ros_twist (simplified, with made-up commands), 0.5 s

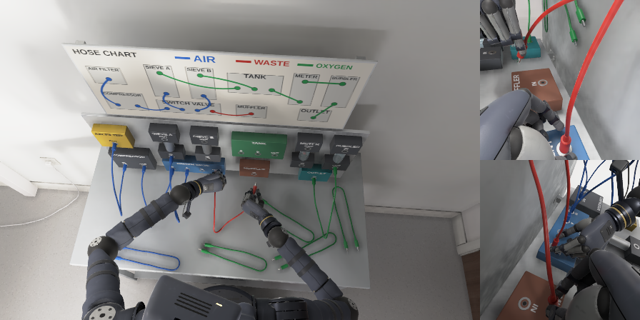R 535 -184 132, 95 -17 -28, 18 98 0, 2, tips 16 33 124, 16 55 126, 7 45 63, -10 43 56, -22 42 51. L 621 -39 97, 76 -12 -64, 16 99 0, 19, tips 16 -23 125, 15 -71 125, 6 -44 68, -10 -40 61, -22 -40 55. Base. Camera 69 -112 1442, 42 -2 -91, -5 -100 -1

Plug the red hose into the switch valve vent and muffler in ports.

right_twist: {linear: {x: 0.000, y: 0.000, z: 0.000}, angular: {x: 0.00, y: 0.00, z: 0.00}}
right_gripper: {position: 0.000}
right_thumb: {thumb_x: 0.003, thumb_y: -0.001, thumb_z: -0.001}
right_index: {index_x: 0.001, index_y: 0.000, index_z: -0.002}
right_middle: {middle_x: 0.000, middle_y: 0.000, middle_z: 0.000}
right_ring: {ring_x: 0.000, ring_y: 0.000, ring_z: 0.000}
right_little: {little_x: 0.000, little_y: 0.000, little_z: 0.000}
left_twist: {linear: {x: -0.007, y: 0.001, z: 0.016}, angular: {x: 0.00, y: 0.00, z: 0.00}}
left_gripper: {position: 0.019}
left_thumb: {thumb_x: 0.000, thumb_y: 0.000, thumb_z: 0.000}
left_index: {index_x: 0.000, index_y: 0.000, index_z: 0.000}
left_middle: {middle_x: 0.000, middle_y: 0.001, middle_z: 0.007}
left_ring: {ring_x: 0.000, ring_y: 0.000, ring_z: 0.005}
left_little: {little_x: 0.000, little_y: -0.001, little_z: 0.002}
cmd_vel: {linear: {x: 0.000, y: 0.000}, angular: {z: 0.000}}
